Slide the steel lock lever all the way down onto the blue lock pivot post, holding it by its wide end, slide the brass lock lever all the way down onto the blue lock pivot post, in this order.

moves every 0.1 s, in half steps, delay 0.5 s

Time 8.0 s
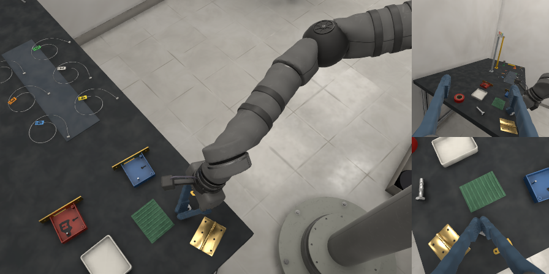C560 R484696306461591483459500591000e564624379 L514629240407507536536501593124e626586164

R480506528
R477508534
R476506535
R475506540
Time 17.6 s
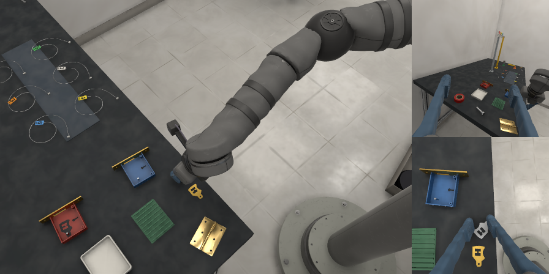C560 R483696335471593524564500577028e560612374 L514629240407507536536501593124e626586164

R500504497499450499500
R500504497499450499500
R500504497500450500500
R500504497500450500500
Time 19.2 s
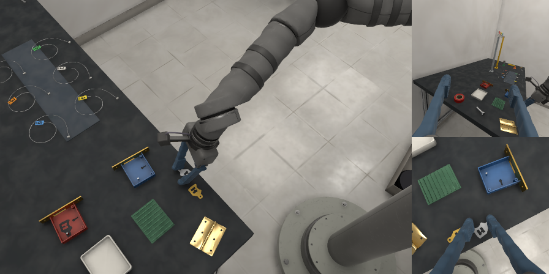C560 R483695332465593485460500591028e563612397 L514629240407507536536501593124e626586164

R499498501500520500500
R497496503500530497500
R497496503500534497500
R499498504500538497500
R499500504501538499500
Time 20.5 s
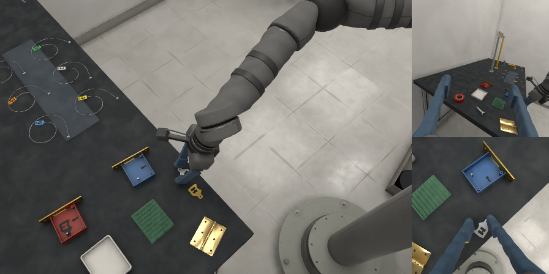C560 R482695333464593496490500600028e562611392 L514629240407507536536501593124e626586164

R503502494500450500500
R504502496500450500500
R501502496500448500500
R501504496500448500500
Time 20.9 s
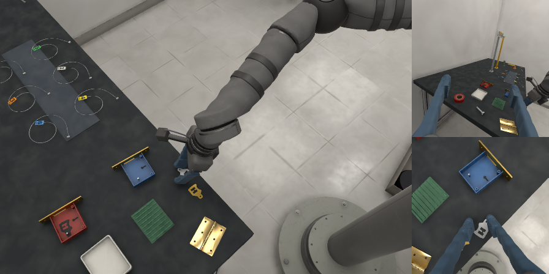C560 R482696333465593496489500599028e562611392 L514629240407507536536501593124e626586164

R503504497500450500500
R503504497500450500500
R503504497499450501500
R503504497499450501500
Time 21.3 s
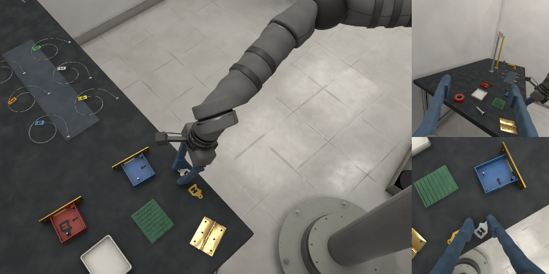C560 R482696332467594487462500593028e563612395 L514629240407507536536501593124e626586164

R503504497500450500500
R504504499500450500500
R504504499500448500500
R504504499500448500500
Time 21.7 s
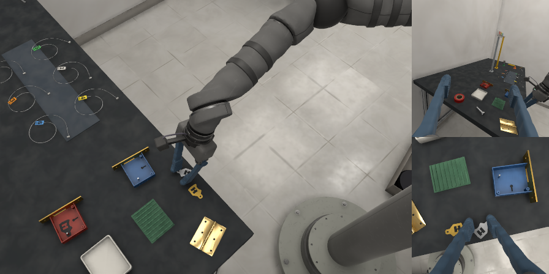C560 R483696332472594478437500578028e563612397 L514629240407507536536501593124e626586164

R504504499500450500500
R504504499500450500500
R504504499500450500500
R504504499500450500500
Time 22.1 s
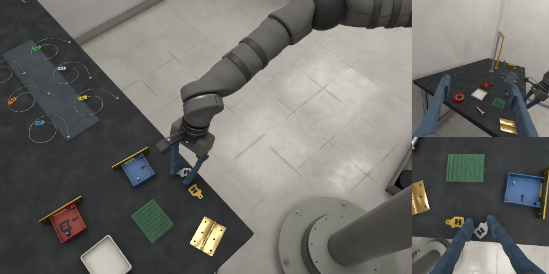C560 R483695331480593470416500554028e563613395 L514629240407507536536501593124e626586164

R504504499500450500500
R506504497500452500500
R504504499500464500500
hold
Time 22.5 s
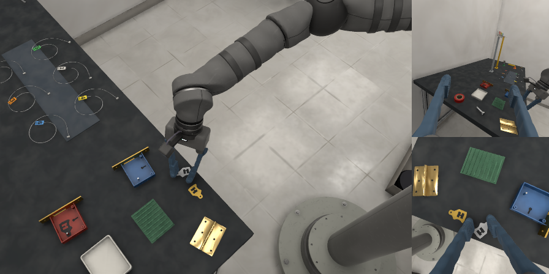C560 R484695331489593466405500531028e562614392 L514629240407507536536501593124e626586164

hold
hold
hold
hold
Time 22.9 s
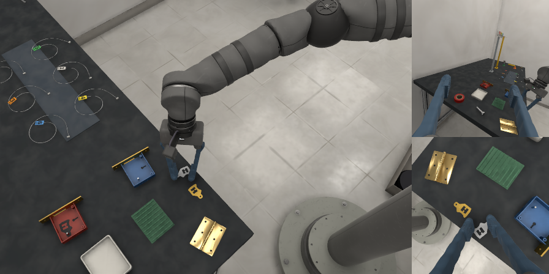C560 R485695331499593464400500503028e561614383 L514629240407507536536501593124e626586164

R500502500501510499500
R500496500501520499500
R497492500500528500500
R496486501500532500481
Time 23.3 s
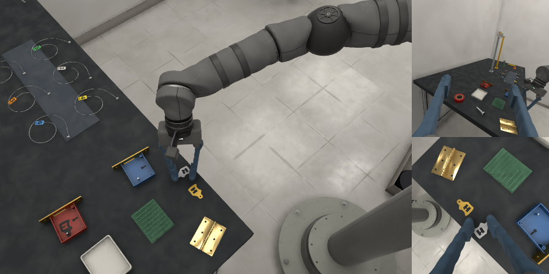C560 R485695331502593464400500494028e561614378 L514629240407507536536501593124e626586164

R493482499499536501500
R492482497496540501500
R489486497496542501500
R486490497493544501500
R486494497493544501500
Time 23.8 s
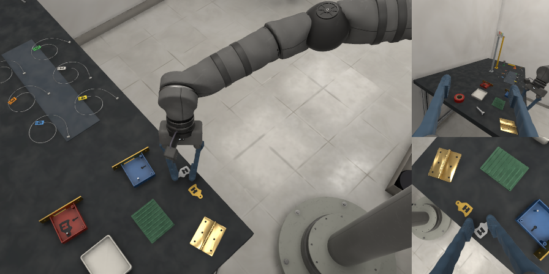C560 R485695331499594465400500503028e561614382 L514629240407507536536501593124e626586164

R487496499494546503500
R487498499494546503500
R486498497494546503500
R486500497494544503500
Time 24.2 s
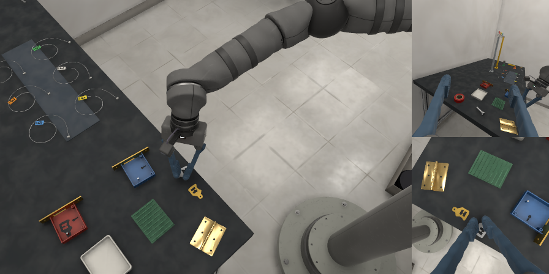C560 R484693331491593465403500524008e562612390 L514629240407507536536501593124e626586164

R487502499496544504500
R487502499496544504500
R487502499496546504500
R487506499496546504500
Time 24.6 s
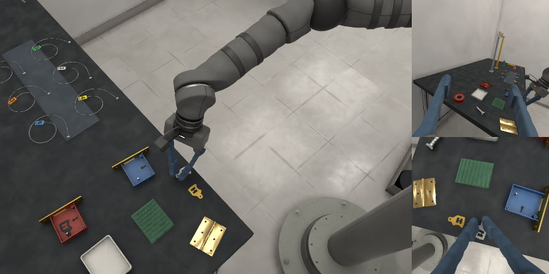C560 R481692330479592466414500551008e563612396 L514629240407507536536501593124e626586164

R487510499497542503500
R492508497497530503500
hold
hold
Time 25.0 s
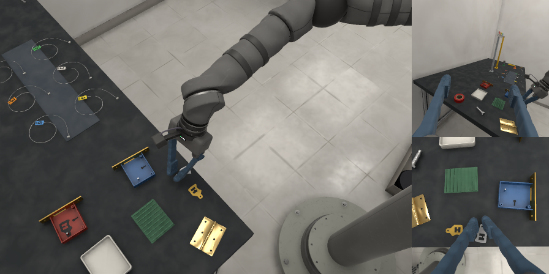C560 R479692330471590469428500569008e564612398 L514629240407507536536501593124e626586164

hold
hold
hold
R501506501503500500500
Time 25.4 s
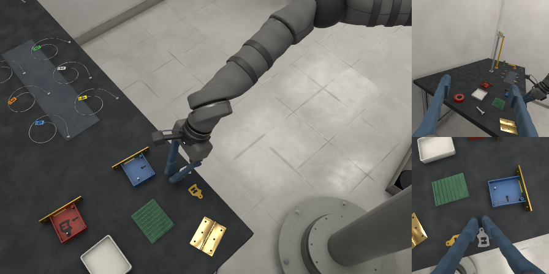C560 R477693330462589476447500585008e564613397 L514629240407507536536501593124e626586164

R503512503
R501518501
R501518501
R504514504
R510506507
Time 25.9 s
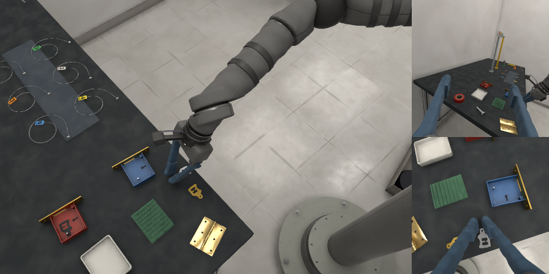C560 R477693330461589476448500586008e564613397 L514629240407507536536501593124e626586164

R513504510
R516504510500498500500
R517504508500486500500
R521504507501476499500
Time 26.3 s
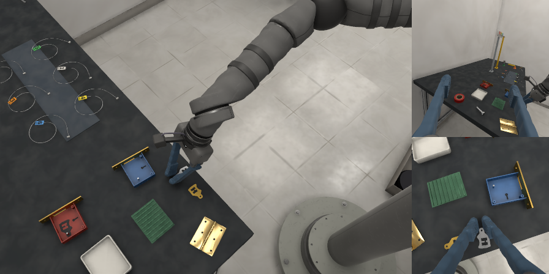C560 R477696330461589477448499586008e564614397 L514629240407507536536501593124e626586164

R521504507501472499500
R518504507501476499500
R513504504500484497500
hold
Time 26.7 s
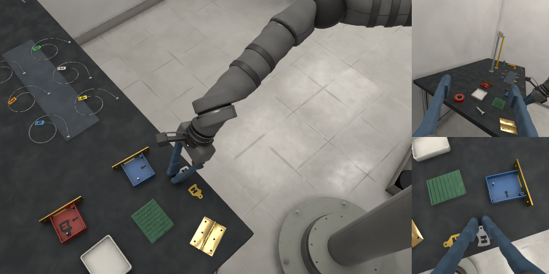C560 R478696331460589477448499585008e564614399 L514629240407507536536501593124e626586164

hold
R501506501500498500500
hold
hold
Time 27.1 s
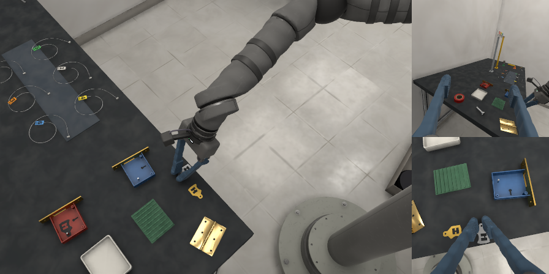C560 R482696332464589472436499577008e566614403 L514629240407507536536501593124e626586164

hold
R507506504501496499500
R510506507501492499500
R516506510500490500500
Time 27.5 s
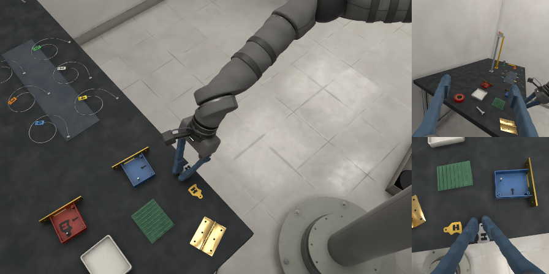C560 R482696332466589470434500575008e566614404 L514629240407507536536501593124e626586164

R514506511500490500500
R514506511
R511506508
R509506506
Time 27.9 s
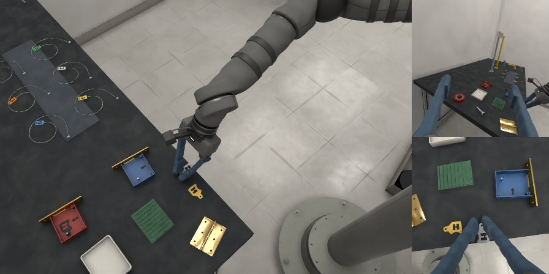C560 R483696332466589470433499574008e566614404 L514629240407507536536501593124e626586164

hold
R501504501
R499502499
R497496497
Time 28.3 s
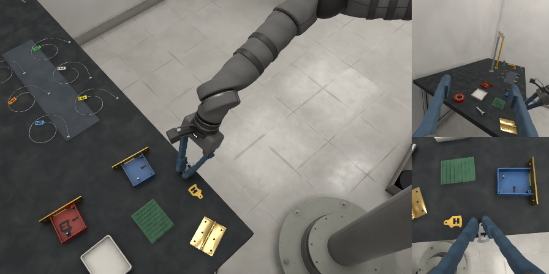C560 R485696334467589468429499571008e567614407 L514629240407507536536501593124e626586164

R493488499500500500540
R469470500496504504540
R441456503492510509540
R405454505486516514540
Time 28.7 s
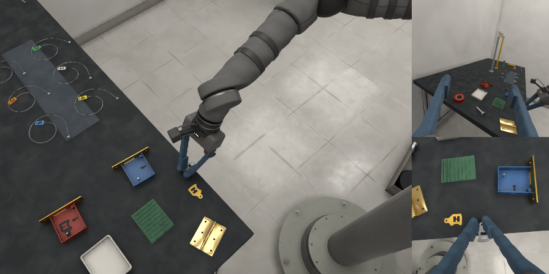C560 R485696334467589469429499571008e567614407 L514629240407507536536501593124e626586164

R383458505483522520540
R377470505483522523540
R383482505485522521534
R404498506487518518500
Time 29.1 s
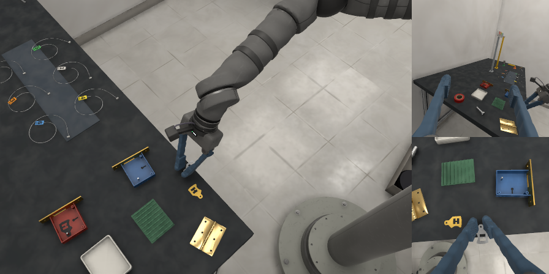C560 R481692334465588468431499572032e566613406 L514629240407507536536501593124e626586164

R426508506490514516500
R456512504
hold
hold
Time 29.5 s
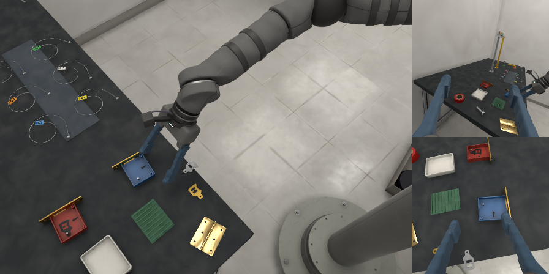C560 R465687335454582465438500579097e565614401 L514629240407507536536501593124e626586164

hold
hold
hold
R499514499500502500497
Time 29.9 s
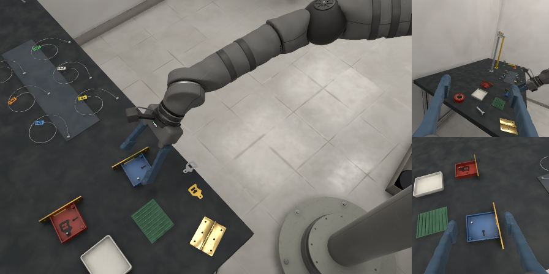C560 R453687335446576464444500583100e563619390 L514629240407507536536501593124e626586164

R497526497499502501494
R499534496
R499530499499500501491
R499522499500500500500
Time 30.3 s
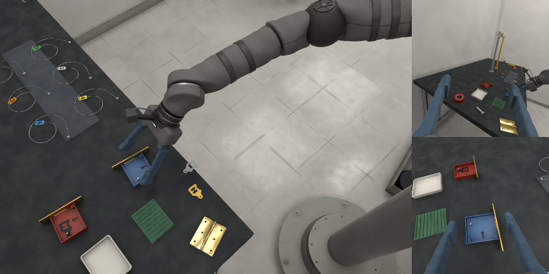C560 R453688335446576464444499583100e564619390 L514629240407507536536501593124e626586164

R500516500
hold
hold
hold
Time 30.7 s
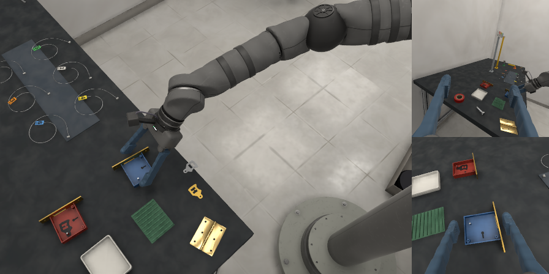C560 R453692335445575464445500583088e564622387 L514629240407507536536501593124e626586164

R500500500500500500487
hold
hold
hold
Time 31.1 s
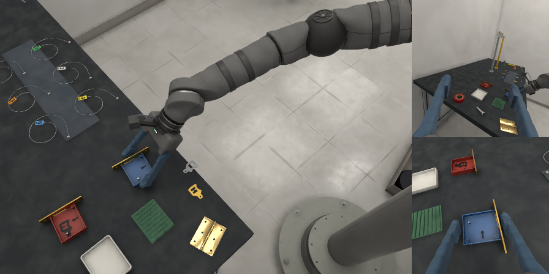C560 R453694335445575464445500584088e564623386 L514629240407507536536501593124e626586164

hold
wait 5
R500500500500504500500
R501500501500510500500
R504500501500516500500
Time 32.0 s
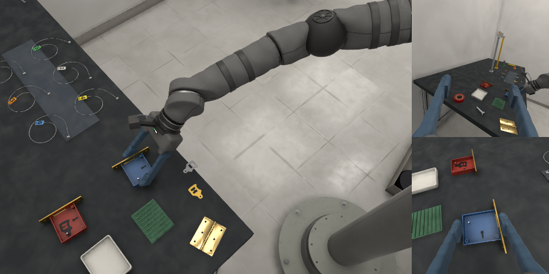C560 R453694335445575464445500584078e564623386 L514629240407507536536501593124e626586164

R506500503500520500500
R507500504500524500500
R509500506500526500500
R510500504500528500500
R510500504500532500500
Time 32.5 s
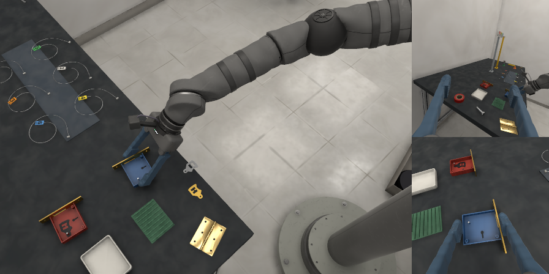C560 R453694335444575466449500586078e564622387 L514629240407507536536501593124e626586164

R509500506500534500500
R509500506500536500500
R511500506500536500500
R511500506500538500500
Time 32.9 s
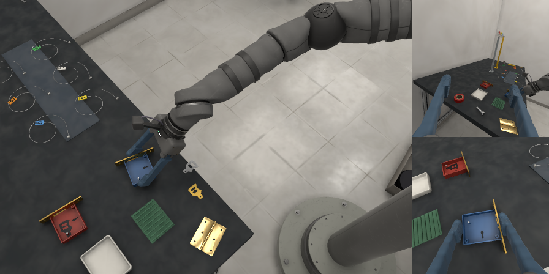C560 R454694336440575474460500592078e564621390 L514629240407507536536501593124e626586164

R511500506500538500500
R510500504500538500500
R511500506500538500500e491486466
R511500506500538500500e490476462
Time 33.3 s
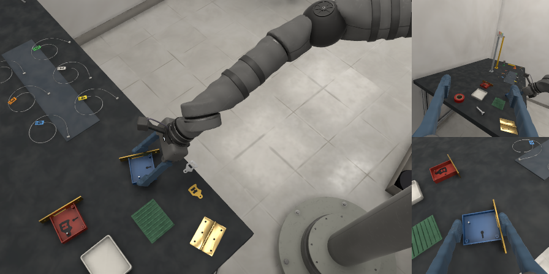C560 R456694337435575487480500598078e564619390 L514629240407507536536501593124e626586164

R511500506500536500500e489472458
R511500506500536500500e490472453
R511500506500534500500e491474452
R511500506500532500500e494482449
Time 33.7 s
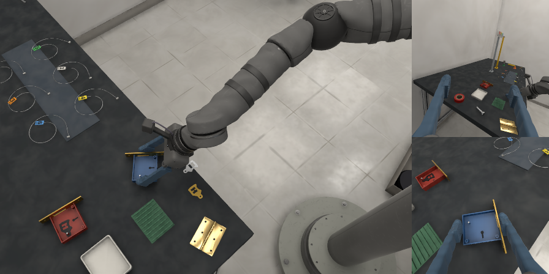C560 R457694338434575501502500600078e563619386 L514629240407507536536501593124e626586164

R510500504500532500500
R510500504500528500500
R508500503500526500500
R507500504500522500500
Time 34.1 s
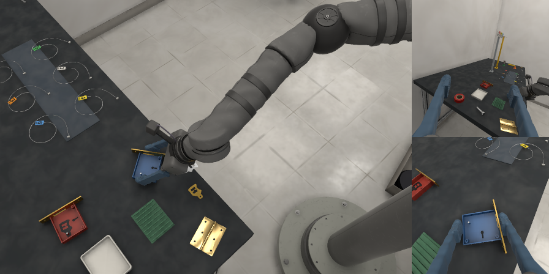C560 R459694339436575514522500598078e561614379 L514629240407507536536501593124e626586164

R507500501500518500500
hold
hold
hold
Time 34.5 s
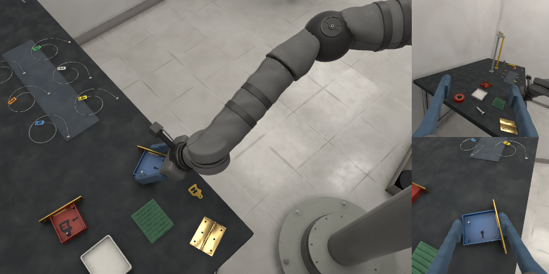C560 R461694339439575524536500593078e561613373 L514629240407507536536501593124e626586164

hold
R500500500499500499512
hold
hold
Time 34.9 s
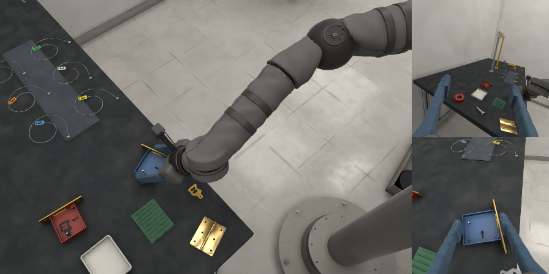C560 R462694340441575530545500589078e561613368 L514629240407507536536501593124e626586164

R500500500500500500500
hold
hold
R500494500
R499486501500500497500
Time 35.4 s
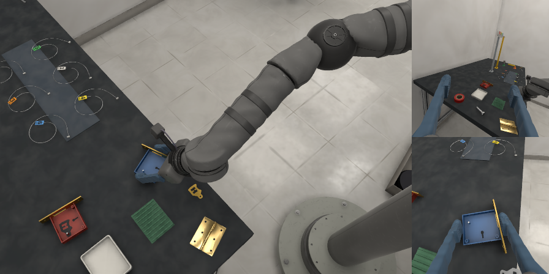C560 R462694340442576530545500589090e561613368 L514629240407507536536501593124e626586164

R499474501499500496500
R499464501
R503458500499492499460
R514454500500480500460
R525462500501468501460
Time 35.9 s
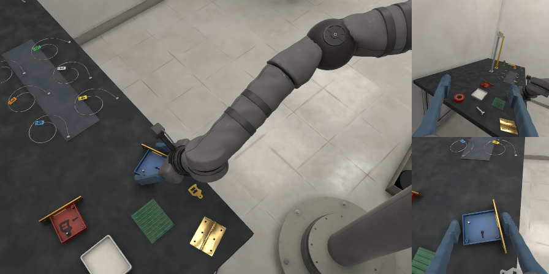C560 R462694340441575530545500589090e561613368 L514629240407507536536501593124e626586164

R534472500500460503500
R538484498500454503460
R540492500500452503478
R540496500499452501500
